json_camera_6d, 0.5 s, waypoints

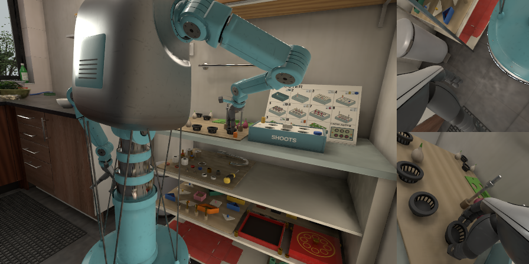R 164 -20 1026, -4 97 23, 4 -23 97, 50, tips 15 13 124, 24 78 126, 6 78 125. L -505 301 1090, -50 86 -12, -50 -40 -77, 96, tips 15 12 123, 21 -106 124, 4 -106 125. Base. Camera 1007, 4 -97 -23
{"right": {"position": [0.164, -0.020, 1.026], "rotation": [-0.998, -0.046, 0.031, 0.041, -0.226, 0.973], "gripper": 0.050, "thumb": [0.015, 0.013, 0.124], "index": [0.024, 0.078, 0.126], "middle": [0.006, 0.078, 0.125]}, "left": {"position": [-0.505, 0.301, 1.090], "rotation": [0.708, 0.328, -0.626, -0.498, -0.398, -0.771], "gripper": 0.096, "thumb": [0.015, 0.012, 0.123], "index": [0.021, -0.106, 0.124], "middle": [0.004, -0.106, 0.125]}, "base": [0.000, 0.000, 0.000]}

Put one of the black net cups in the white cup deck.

{"right": {"position": [0.165, -0.034, 1.022], "rotation": [-0.998, -0.046, 0.031, 0.041, -0.226, 0.973], "gripper": 0.032, "thumb": [0.016, 0.026, 0.122], "index": [0.024, 0.071, 0.124], "middle": [0.006, 0.072, 0.124]}, "left": {"position": [-0.505, 0.301, 1.090], "rotation": [0.708, 0.328, -0.626, -0.498, -0.398, -0.771], "gripper": 0.096, "thumb": [0.015, 0.012, 0.123], "index": [0.021, -0.106, 0.124], "middle": [0.004, -0.106, 0.125]}, "base": [0.000, 0.000, 0.000]}
